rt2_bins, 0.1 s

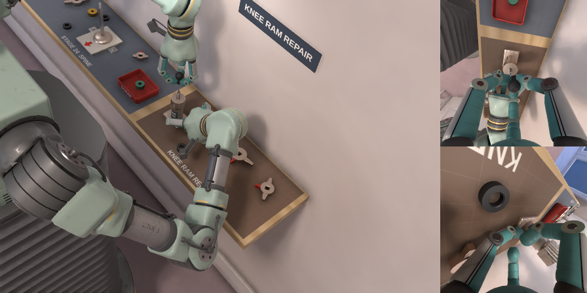R 481 -42 829, 9 69 -72, 8 72 69, 17, tips 0 11 140, 16 10 109, -16 9 109. L 486 3 968, 4 -1 -100, 77 63 2, 10, tips 0 14 145, 11 -7 144, -11 -6 144. Base. Camera -84 -648 1814, 48 40 -79, 75 -65 12

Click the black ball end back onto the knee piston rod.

0 128 128 128 128 128 128 195 128 128 128 128 128 128 128 128 128 127 127 126 128 128 128 255 128 128 128 128 128 128 128 128 128 128 128 128
